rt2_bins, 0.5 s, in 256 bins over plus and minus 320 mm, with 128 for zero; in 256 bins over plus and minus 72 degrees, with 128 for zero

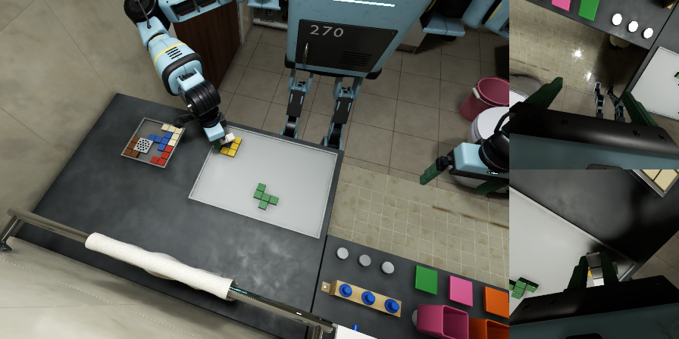R 398 -336 62, 0 0 -100, -78 -62 0, 24. L 508 271 252, 0 0 -100, 0 -100 0, 110. Base. Camera 824 -93 803, -43 -12 -90, -21 98 -2

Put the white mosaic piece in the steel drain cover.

0 122 74 128 128 128 88 228 128 128 128 128 128 128 0 128 128 128
